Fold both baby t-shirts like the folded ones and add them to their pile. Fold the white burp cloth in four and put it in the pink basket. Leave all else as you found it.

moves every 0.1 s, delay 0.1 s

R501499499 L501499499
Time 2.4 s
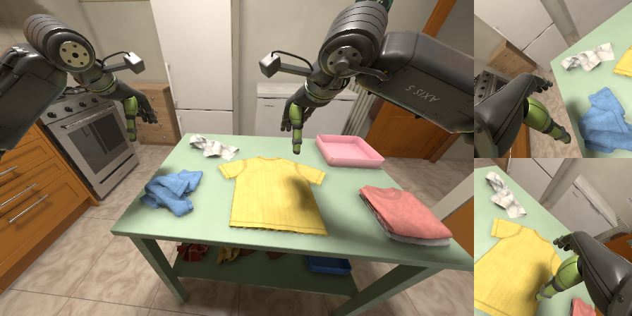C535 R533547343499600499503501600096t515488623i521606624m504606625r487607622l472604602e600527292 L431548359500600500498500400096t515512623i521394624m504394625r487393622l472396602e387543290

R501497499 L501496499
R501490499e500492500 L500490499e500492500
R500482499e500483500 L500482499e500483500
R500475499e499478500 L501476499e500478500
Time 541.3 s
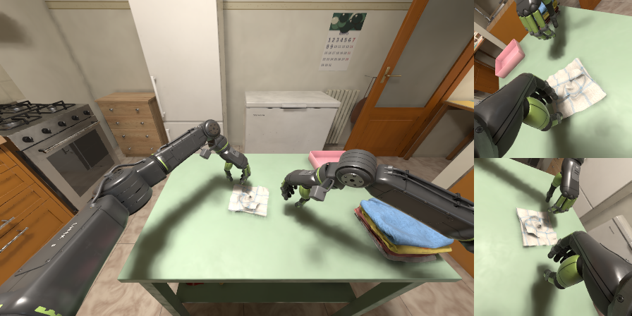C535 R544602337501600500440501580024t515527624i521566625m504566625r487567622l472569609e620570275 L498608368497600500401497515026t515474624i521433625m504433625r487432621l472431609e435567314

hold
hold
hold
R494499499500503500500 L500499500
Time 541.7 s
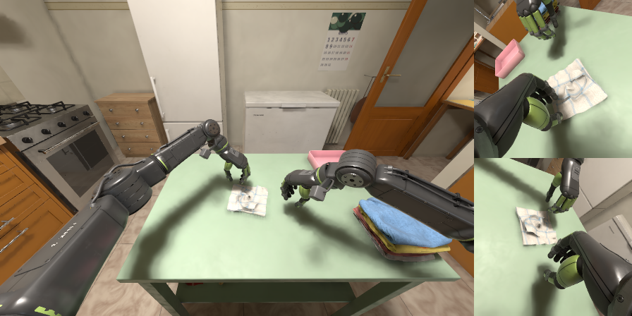C535 R544602337501600500440500580024t515527624i521566625m504566625r487567622l472569609e620570275 L498608368497600500401497515026t515474624i521433625m504433625r487432621l472431609e435567314

R488499498500507500500 L500499502501499500500
R481499498500512500500 L499499503
R476499498500515500500 L498499505501498499500
R473500498500516500500 L500499505501498499500
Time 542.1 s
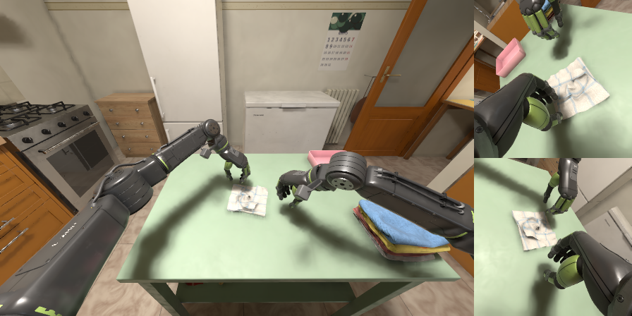C535 R538602337500600500451501587024t515527624i521566625m504566625r487567622l472569609e617571279 L498608370497600500401497513026t515474624i521433625m504433625r487432621l472431609e435567315

R474500499500516500500 L501499504501498499500
R474500500501516500500 L501499504501498499500
R474500500501516501500 L500500504501498500500
R475500500500516501500 L501500503502498500500
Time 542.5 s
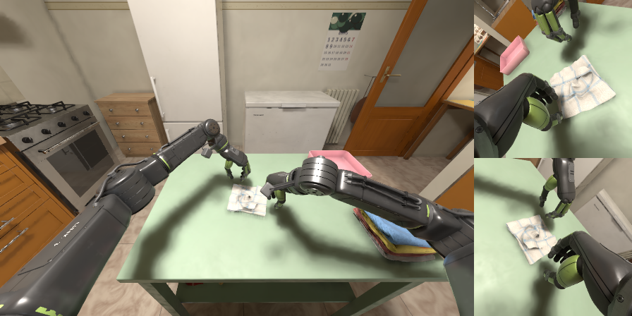C535 R527603337500600500473500596024t515527624i521566625m504566625r487567622l472569609e607573290 L499608372499600501401498510026t515474624i521433625m504433625r487432621l472431609e436567315

R476501500500517500500 L501500503502498499500
R476501501500516500500 L501500502501498499500
R476501501500516500500e466500520 L502500501501498499500
R476502501500516500500e466499518 L503500500501498500500
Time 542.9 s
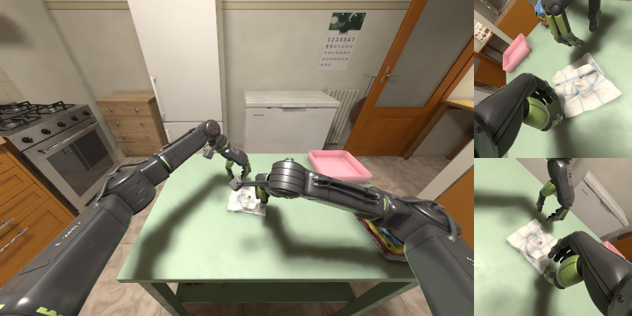C535 R517603337500600500497500600024t515527624i521566625m504566625r487567622l472569609e594575299 L499609374499600503400499507026t515474624i521433625m504433625r487432621l472431609e437567315

R477502502500516500500e465494517 L502501500501498500500
R477503505500516500500e467491515 L503501500
R477504508499516500500e467487514 L504502500
R476505511499516501500e466487512 L505502500
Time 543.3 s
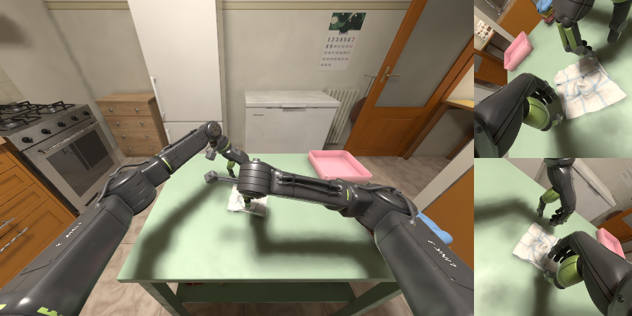C535 R507605339500600500521500598024t515527624i521566625m504566625r487567622l472569609e579573307 L501610374499600504400499505026t515474624i521433625m504433625r487432621l472431609e437568315

R477508514499516501500e466487510 L505503499
R479510514500516500500e467488508 L506504499
R482513514500514500500e471492505 L506506499
R486516511500508500500e479494503 L505508499
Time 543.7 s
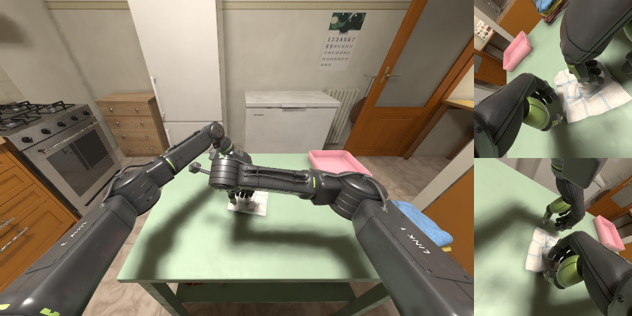C535 R498609345500600499544501590024t515527624i521566625m504566625r487567622l472569609e565567311 L503611375499600504400499505026t515474624i521433625m504433625r487432621l472431609e440568315

R492516507e490498501 L504508499
R497510503
R500503500500500501500 L501500499
hold
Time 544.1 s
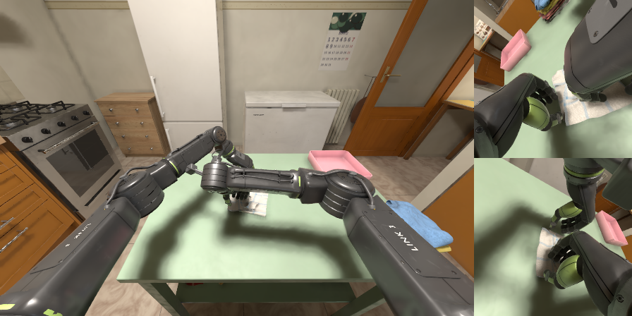C536 R495615348500600499548501588024t515527624i521566625m504566625r487567622l472569609e559566312 L505615375499600504400499505026t515474624i521433625m504433625r487432621l472431609e442570314

hold
R500498499
hold
R501498499 L501498498
R502498499
L501499499
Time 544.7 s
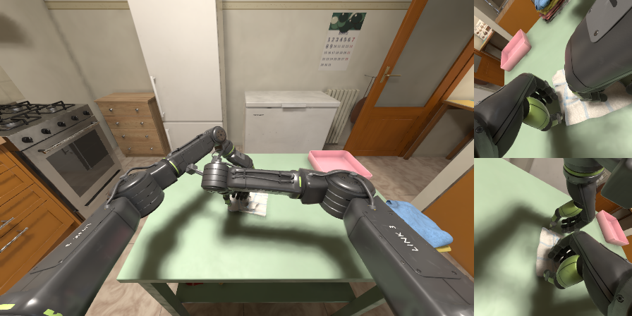C535 R495615348499600498548502588024t515527624i521566625m504566625r487567622l472569609e559566312 L505615375499600504400499505026t515474624i521433625m504433625r487432621l472431609e442570314

hold
hold
hold
R499501499 L500500498
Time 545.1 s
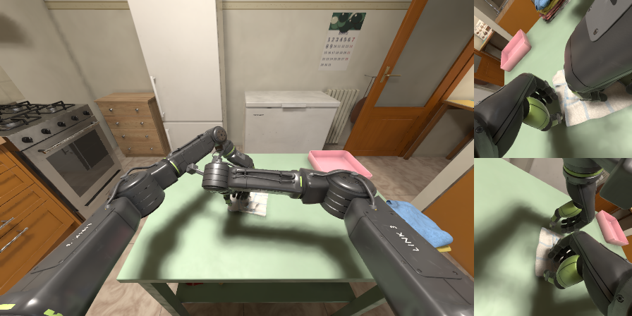C535 R495614348499600498548502588024t515527624i521566625m504566625r487567622l472569609e559566312 L505615375499600504400499505026t515474624i521433625m504433625r487432621l472431609e442570314

R498504500 L500503498
R497507500 L500506497
R497509500 L500508497
R497511499 L500510497500500499500
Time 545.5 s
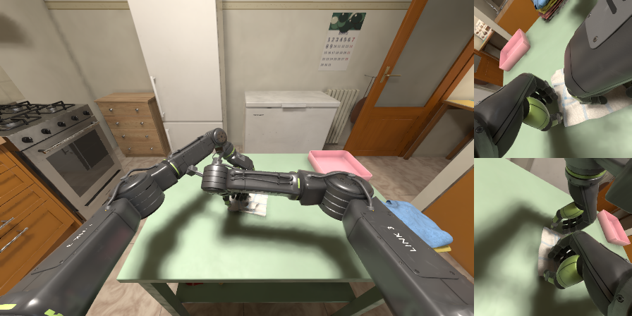C535 R494617348499600498548502588024t515527624i521566625m504566625r487567622l472569609e559567312 L505617374499600504400499505026t515474624i521433625m504433625r487432621l472431609e442571314

R499512499 L500510498
R500512499501501500500 L500510499
R500512499 L501511499
R500511499500500500500 L501511498
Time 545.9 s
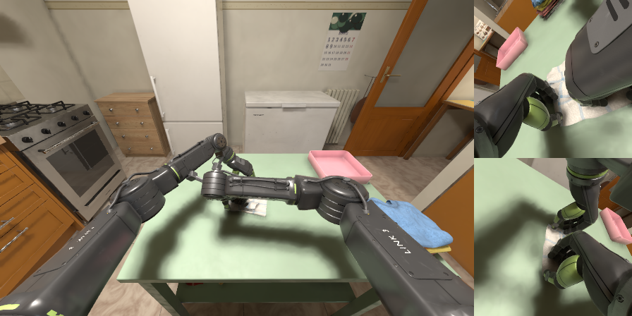C535 R494622349499600499549501587024t515527624i521566625m504566625r487567622l472569609e558570311 L505622374500600504400500505025t515474624i521433625m504433625r487432621l472431609e442573314

R500511498 L499510499
R500509499t500500501 L498509499500500501500
R500507499i500501501 L498507499i500497501
R500506499m500501501 L498506500i501496501
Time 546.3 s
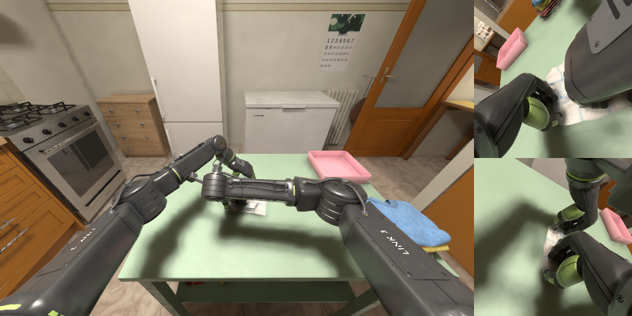C535 R493623350499600500549500587023t515527624i521565625m504566625r487567622l472569609e557571312 L505622375501600505400501505025t514474624i521435625m504433625r487432621l472431609e442574315

R501505498i500502501
R501504498 L499505499i501495502
L499504499t501499501
R500503499t501499500
L499504498i500495501
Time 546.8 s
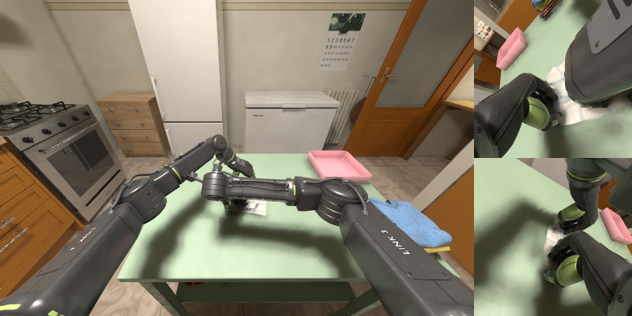C535 R494622349499600500549501587023t515528625i521566625m504566625r487567622l472569609e557571312 L505622375501600505400501505025t515473625i521434625m504433625r487432621l472431609e442574314

L499503498i500494501
Rm501501501
Ri501503501 Lt501501500
Rm500502501
Rm500502501 Li501495501
hold
Rt500500499 Lt500501500
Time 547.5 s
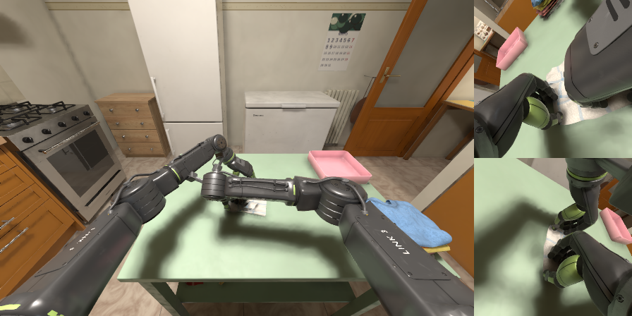C535 R494622349500600500549501587024t515527625i521566626m504566625r487567622l472569609e557571312 L505622375501600505400500505025t515473625i521433626m504433625r487432621l472431609e442574314

Rt500506500i500495500m500495500r500495500l501495500 Lt500494500i500504500m500505500r500505500l501505500
R501503499500500500500 Li500505500
Rt500504500i500494500m500495500r500495500l500495500 L499504499500500500500t500494500i500506500m500506500
R500503498t500505500i500494500m500495500r500495500l500495500 Lt500493500i500506500m500506500r500505500l500504500
Rt500506500i500493500m500495500r500495500l500495500 L498504499i500506500m500506500l500504500
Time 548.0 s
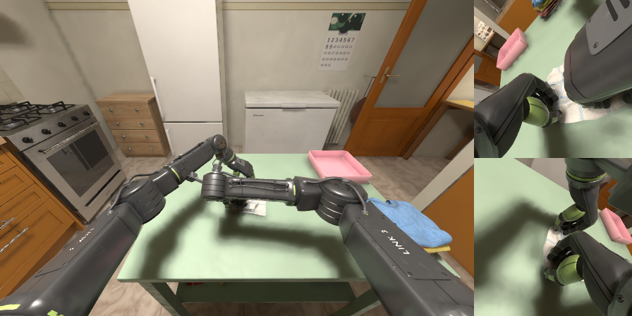C535 R494622349500600501549500587016t515531625i521562626m504562626r487562622l472564609e557571312 L505622374501600505400501505017t515469625i521436626m504438626r487437621l473436609e442574314

Ri500497500m500494500r500495500l500495500 Lt500492499i500502499m500506499r500505500l500504500
R500504498t500506500i500499499m500494500r500494500l500495500 Lt500491499m500506500r500505500l500504500
Rt500507500m500494500r500494500l500495500 Lt500496499m500506500r500505500l500504500
Rt500507499i500499499m500494499r500494500l500495500 L499503499m500505500r500505500l500504500
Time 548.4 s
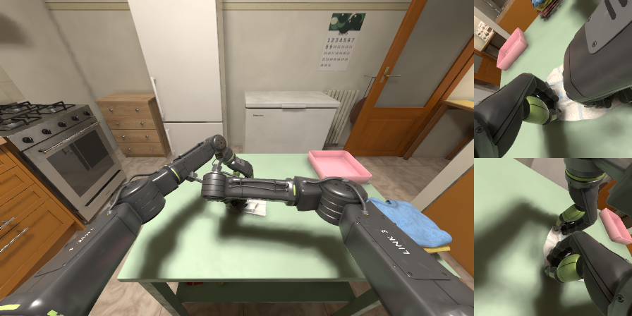C535 R494622350500600501549500587007t515536625i521560626m504555626r487555622l472557609e557571312 L505622375501600505400501505009t514465626i521437625m504445626r487443622l473441609e442574314

R500504498t500509499m500494499r500494500l500495500 Li500501500m500506499r500505500l500504500
Rt500508499m500494500r500495500l500495500 Lt501495499m500501500l500504500
Rt501506499m500499500r500499500l500497500 Lt502480493i499508497m500504497
Rt503519493i499490497m500496498r501500500 Lt504465484i499516494m501507495
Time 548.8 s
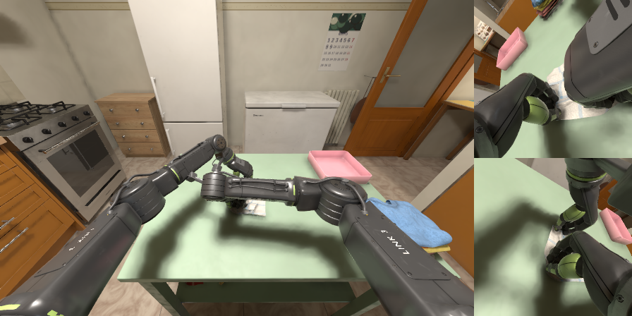C535 R493622349499600500549500587000t513541626i521560626m504550626r487548622l472551609e557571312 L505622374501600505400501505005t514464625i521437626m504450625r487448622l472446609e442574314

Rt505533483i499482493m501492495 L500504500t506459476i499522491m501510494
Rt507541474i498477490m501488493r500499500 Lt505468480
Rt506535477i498480491m501489494 L500502499i499518493m501507496
Rt506531479 Lt505472482
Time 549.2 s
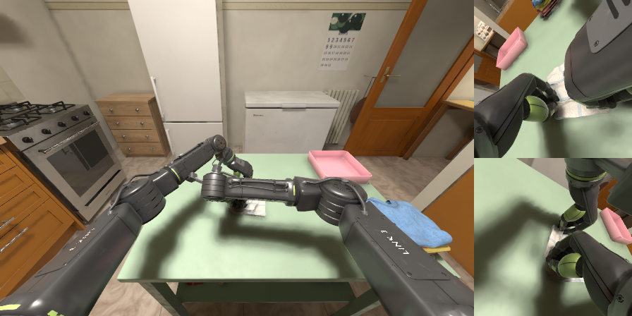C535 R493623349500600500549500587000t515552621i523555625m504548624r488548622l472550609e557571312 L505622375501600505400501505000t515449620i523441624m504455622r487449622l472447609e442574314

Rt505524484i496483492 Lt505474483
Rt505511493i497490495m501498499l501499500
Ri498490495
R501497499 L499500498
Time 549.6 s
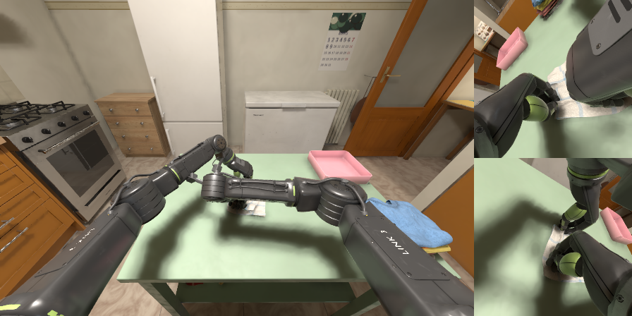C535 R494623349500600500549500587000t514569612i521547622m505541620r487548622l472550609e557572311 L505622374501600505400501505000t516449620i523441624m505455622r487449622l472447609e442574314

R501493499m500498499 L499496498
R500489499i499489494 L500491498
R500485499 L500485499
R501483498 L501482499
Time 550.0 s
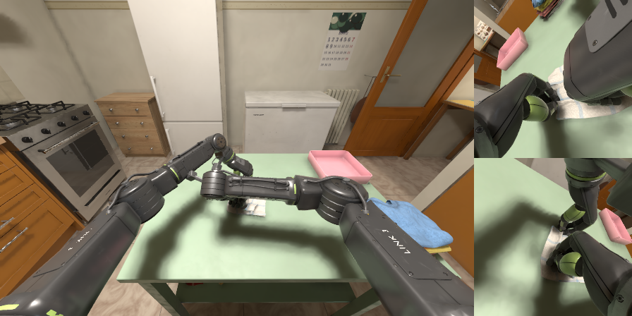C536 R494620348500600500549501587000t512570612i520547621m504541620r487548622l473549609e557570311 L505620374501600504400500505000t516449620i523441624m505455622r487449622l472447609e441574313

R502483498 L502483498
R503484498t507507495i500491495m500500499r500503500l500503500e502486502 L504484497
R504484498t505501500i501495497m499502501e502479503 L504484498
R504487497t504494505i502499499m499504502e504480502 L504486498
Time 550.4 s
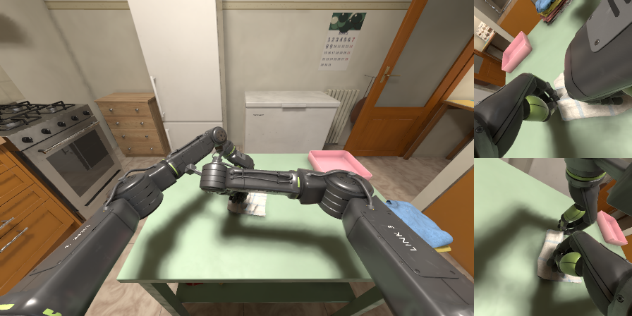C535 R494614348500600500549501587000t511570612i519547621m504541620r487549622l473551609e558566312 L506613374501600505400500505000t516449620i523441624m505455622r487449622l472447609e441571314

R504490497t502486509i503503500m498506503e502486501 L504490497
Rt500479512i502507502m498507504l500501500e502493500 L503493498
R501498499t499477511i502508502m498507503
hold
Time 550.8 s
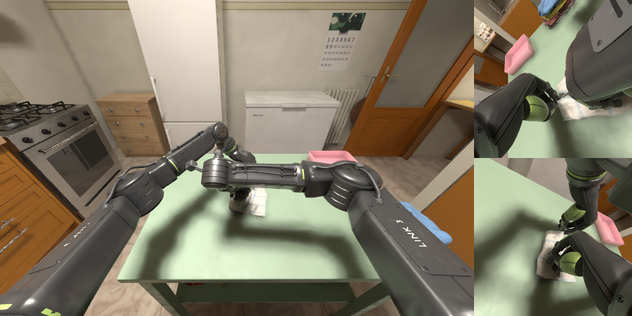C535 R496611348500600500549501587000t513564617i523550621m503545622r487551622l473553609e560561313 L507610373501600505400500505000t516449620i523441624m505455622r487449622l472447609e441569315

Rt498483506m499505502
Rt498485505
Ri502504502
Rt498486506m499504502
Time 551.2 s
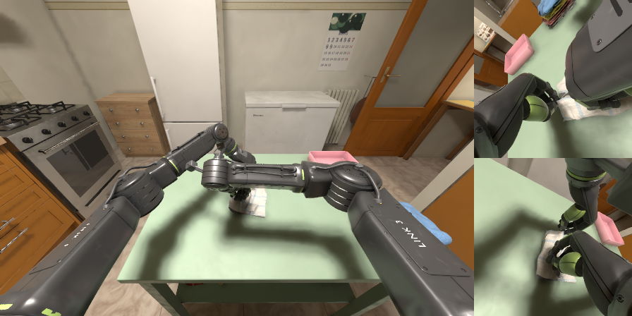C535 R496611348500600500549501587000t514560619i523552621m503546622r487551622l473553609e560561312 L507611373501600505400500505000t516449620i523441624m505455622r487449622l472447609e442569314

R503495497500499499500t497484506i502504501m499506502r500502500l499502500 L499501499
R508489495500496499500t497475507i502511502m499514503r500512501l498510501e509489500 L499505500
R517484491501493500500t496469506i502519502m498523503r499518500l499515501e523480498 L498509501e503504500
R527483487501491500500t497466505i502521502m499525503r500516500l501515500e535481495 L499511500
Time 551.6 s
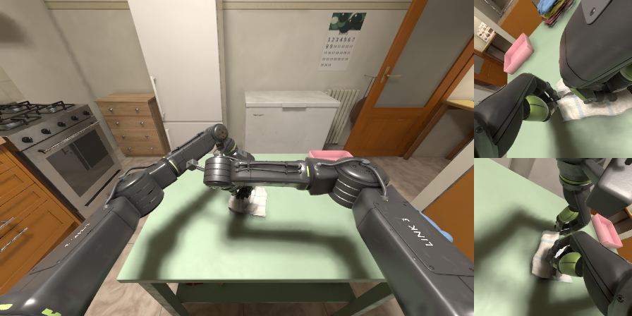C536 R498607346501600500545500589000t514553622i525557623m503551623r487557623l471559610e562558312 L507611374501600505400500505000t516449620i523441624m505455622r487449622l472447609e442569314

R535485485500490500500t498474501i500513501m501517501r501509499l501511499e543487491 L499509501
R540491485500490500500r501507499l501508499e547494487 L500509501
R541495485500490500500t501494499i498501501m501503500l500506500e550497482 L499507500
R541495487500491500500t502498500i498500501l500504500e548495479 L500502500
